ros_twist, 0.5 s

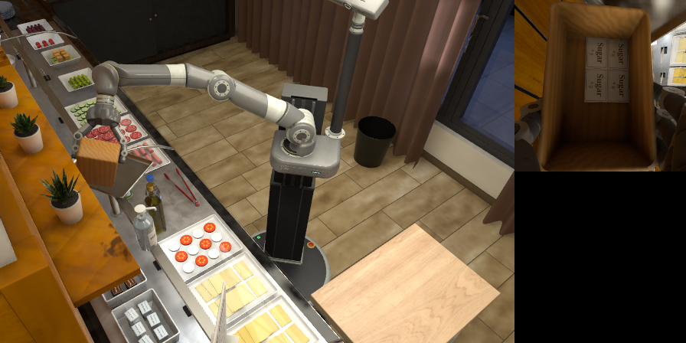R 476 -670 1468, 72 4 -69, -29 92 -25, 125, tips 0 -77 177, 30 71 178, 0 71 178, -30 75 179. Camera 1512 -1 2512, -71 -8 -70, -15 99 4

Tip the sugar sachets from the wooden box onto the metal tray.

twist: {linear: {x: -0.063, y: -0.070, z: -0.009}, angular: {x: 0.19, y: -0.59, z: -0.07}}
gripper: {position: 0.110}
thumb: {thumb_x: 0.000, thumb_y: 0.000, thumb_z: 0.000}
index: {index_x: 0.000, index_y: 0.000, index_z: 0.000}
middle: {middle_x: 0.000, middle_y: 0.000, middle_z: 0.000}
ring: {ring_x: 0.000, ring_y: 0.000, ring_z: 0.000}
